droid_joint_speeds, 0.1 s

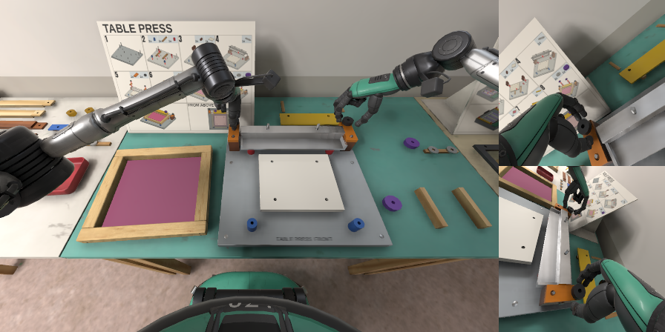R joints 77 64 -67 86 106 -65 -45, 556 -288 87, -1 1 -100, 49 87 0, 36, tips 15 21 125, 24 72 125, 6 72 125, -10 40 66, -22 40 59. L joints 74 31 -68 104 37 -87 64, 555 43 86, 0 0 -100, -100 1 0, 36, tips 15 -21 124, 24 -72 125, 7 -72 125, -10 -41 66, -22 -40 59. Torso joints 222. Base. Head 0 46. Camera 144 -1 441, 57 0 -82, 0 -100 0

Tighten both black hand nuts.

[-0.01, -0.01, 0.00, -0.04, 0.01, -0.01, -0.03, 0.63, 0.000, 0.000, 0.000, 0.000, 0.000, 0.000, 0.000, 0.000, 0.000, 0.000, 0.000, 0.000, 0.000, 0.000, 0.000, 0.01, -0.02, 0.01, -0.02, 0.01, -0.02, -0.01, 0.63, 0.000, 0.000, 0.000, 0.000, 0.000, 0.000, 0.000, 0.000, 0.000, 0.000, 0.000, 0.000, 0.000, 0.000, 0.000, 0.000, 0.000, 0.000, 0.00, 0.00, 0.00]
